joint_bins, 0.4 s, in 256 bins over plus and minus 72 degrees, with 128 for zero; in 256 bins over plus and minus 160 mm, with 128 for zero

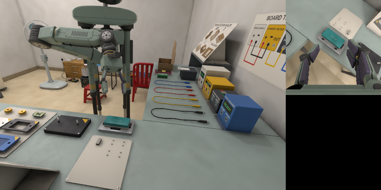R joints 80 109 -61 147 -98 73 58, 628 23 981, 69 6 -72, 27 -94 19, 70. Torso joints 593. Base. Camera 1161 16 1241, -86 21 -47, 21 98 5

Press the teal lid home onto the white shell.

done
